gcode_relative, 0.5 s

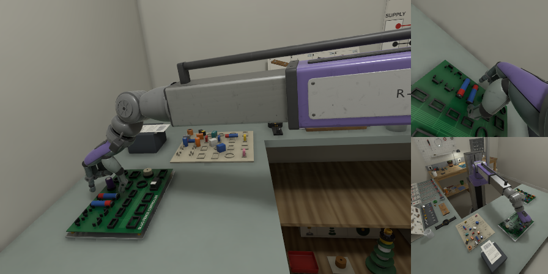R 835 44 51, 3 0 -100, 97 23 3, 37, tips 14 8 122, 15 86 123, 7 34 77, -8 28 70, -17 31 63. Base. Camera 380 432 376, 37 -85 -38, -93 -36 -10

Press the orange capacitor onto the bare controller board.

G91 G1 X-24.5 Y-96.0 Z20.5 A0.0 B0.2 C0.0 S24.0
M100 (thumb) 1.0 9.9 0.0
M100 (index) -0.1 -11.8 -0.1
M100 (middle) -0.7 1.5 6.5
M100 (ring) -0.7 2.3 5.0
M100 (little) -0.2 0.5 3.6
